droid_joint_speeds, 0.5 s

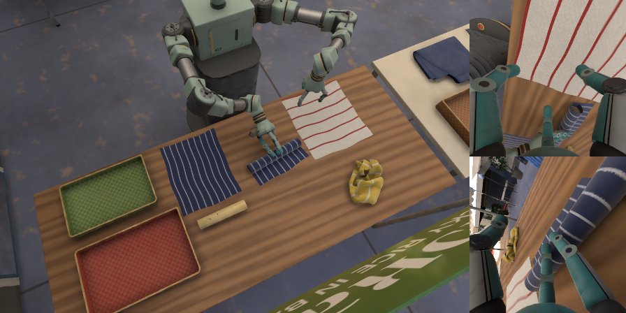R joints 96 7 -124 105 47 -94 -29, 628 8 64, 91 6 -41, -41 -3 -91, 54, tips 0 -76 147, 11 6 154, -15 6 155. L joints 95 52 -85 110 -125 120 68, 462 265 119, 0 0 -100, 65 76 0, 99, tips 0 58 147, 50 -29 147, -50 -29 147. Torso joints 252. Base. Camera 991 -363 1203, -34 16 -93, 41 91 1

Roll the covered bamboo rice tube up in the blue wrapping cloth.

[-0.01, -0.02, -0.01, -0.17, -0.06, 0.18, -0.11, 0.60, 0.000, 0.000, 0.000, 0.000, 0.000, 0.000, 0.000, 0.000, 0.000, 0.00, 0.00, 0.00, 0.00, 0.00, 0.00, 0.00, 0.30, 0.000, 0.000, 0.000, 0.000, 0.000, 0.000, 0.000, 0.000, 0.000, 0.000, 0.000, 0.000, 0.000]
